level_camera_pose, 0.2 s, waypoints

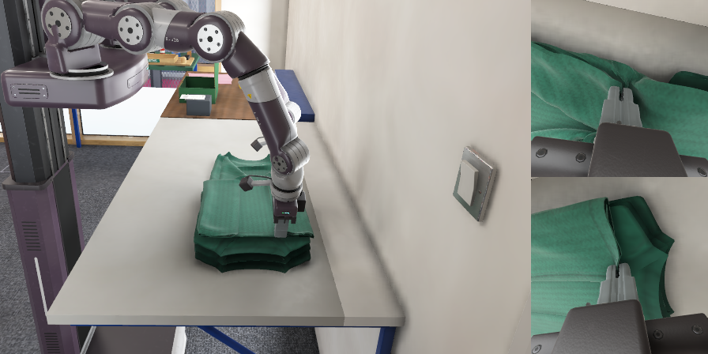R 62 553 916, -2 96 28, 4 28 -96, 2. L 79 586 1265, 0 99 12, 4 12 -99, 3. Base. Camera 632, 2 41 91, 100 -5 0
R515638479498596528504528404002 L520647566500599512504512401003 B500500500

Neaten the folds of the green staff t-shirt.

R515638479498596527504528404003 L518643568499599512504512401003
